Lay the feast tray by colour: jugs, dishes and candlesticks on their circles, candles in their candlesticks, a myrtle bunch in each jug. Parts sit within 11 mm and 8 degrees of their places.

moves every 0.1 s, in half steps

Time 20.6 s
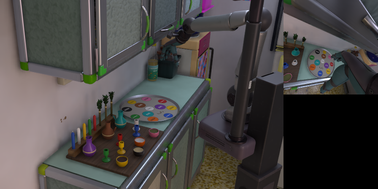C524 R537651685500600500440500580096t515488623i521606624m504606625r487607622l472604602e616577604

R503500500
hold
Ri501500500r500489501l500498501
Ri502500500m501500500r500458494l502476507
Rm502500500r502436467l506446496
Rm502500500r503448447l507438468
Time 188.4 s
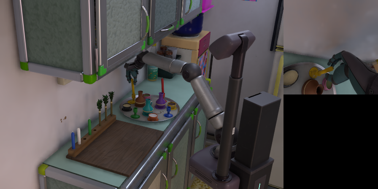C524 R488711758510599511440497580023t515528625i524566626m506567625r490540566l478539559e565660668

R504498495i500494500m500495500
Rt500505500i500494500m500495500
Rt500505500i500494500m500495500
Rt500505500i500493500m500495500
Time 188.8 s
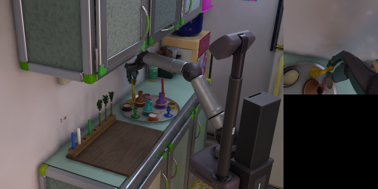C524 R489711757509599511440496580012t515533625i524559626m506561625r490540566l478539559e565659668

Rt500501500i500493500m500495500
Ri500498499m500495500
Rm500495500
Rt500501499m500494500
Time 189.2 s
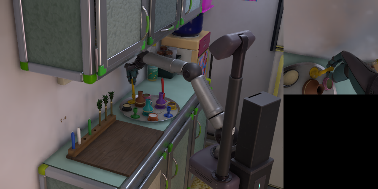C524 R489710757509599511440496580009t515532625i524557626m506555626r490540566l478539559e565659668

Rt501505499i499495499m500499499
Rt501510498i499493499m500498498r500500498l501500499
Rt501512497i499493498m500498497r500500497l501500497
Ri498493498
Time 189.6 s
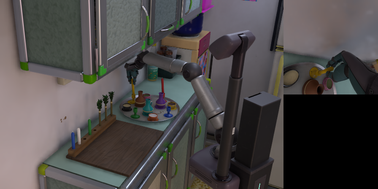C524 R489710757509599511440496580006t515533625i525556626m507554625r490540565l479539558e565659668

Rr500500497
Rm499497499r500500497l500500498
Rl500500498
Rt502511497r500500497l500500498
Rr500500497l500501498
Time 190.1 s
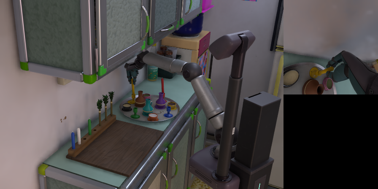C524 R489710757509599511440496580006t514534625i524556626m506554625r490540560l479540555e565659668

Rl500501498
Rt502512496i499492497m500496498r500501498l500501498
R503496500r500501498l500501498
R500494500i498492497
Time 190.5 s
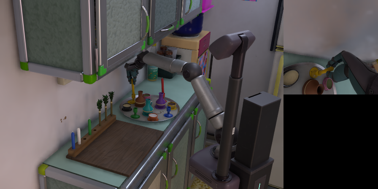C524 R489710757509599511440496580005t514534625i525555626m506554625r490541558l478541552e565659668

R496494499r500501499
R493494500
R491496498t502513496r499502499l500501499
R491498498
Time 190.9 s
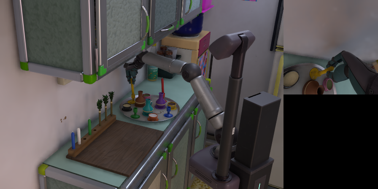C524 R487710757509599511440496580005t514534624i524555626m506554625r490542557l478542551e564660668

R493500500
R497502500m500496498
R502504501499500502500
R505502504495500504500
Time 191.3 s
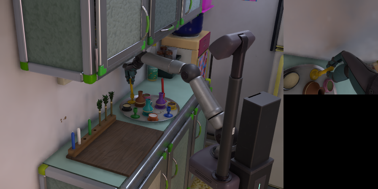C524 R486710757509599511440496580005t513534624i524555626m506554624r490543556l478542551e563661668

R510502507491500508500
R511502511487500510500t502509498i498493498m500498499
R513502513486500512500t502510497
R513502513487500510500t502511497m500497499
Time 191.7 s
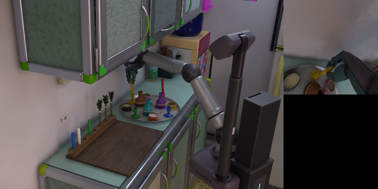C524 R487711759504600506440498580006t514534625i524555626m506554624r490543556l478542551e565662671

R511502509488500509500t502513496i498492497
R510504507m500496499
R506504502495498504500m500496498
hold
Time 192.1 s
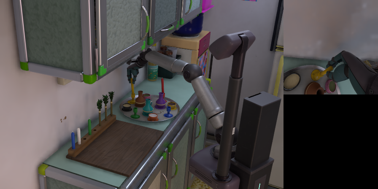C524 R488711760500600501440499580005t514534625i524555626m506554625r490543556l478542551e567663674

hold
hold
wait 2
R504504501
R506504502
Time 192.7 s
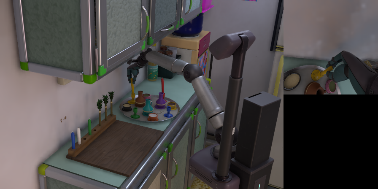C524 R488711760499600500440499580005t514534624i524555626m506554624r490543556l478542551e567663674

R508504506
R511504509
R511502511
R511498509
